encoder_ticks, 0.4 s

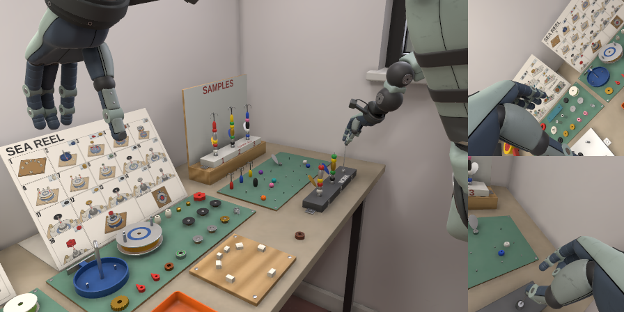R joints 160 58 8 128 52 29 28, 463 -395 917, 37 21 -90, 50 -86 0, 14, tips 13 20 105, 13 58 105, 6 37 62, -8 34 56. L joints 162 16 -65 68 -70 -44 6, 435 503 1198, -1 0 -100, -100 0 1, 81, tips 13 10 103, 18 -89 104, 3 -89 105, -11 -90 102. Torso joints 668. Base. Camera 107 697 1294, 56 -75 -36, -81 -59 -3
3867,2708,2142,3506,2644,2376,2362,14,13,20,105,13,58,105,6,37,62,-8,34,56,3887,2233,1311,2816,1255,1545,2112,81,13,10,103,18,-89,104,3,-89,105,-11,-90,102,668,0,0,2048

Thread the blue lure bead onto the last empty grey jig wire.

3631,2579,2250,3342,2614,2354,2489,14,13,20,105,13,58,105,6,37,62,-8,34,56,3886,2234,1312,2816,1255,1545,2112,81,13,10,103,18,-89,104,3,-89,105,-11,-90,102,668,0,0,2048
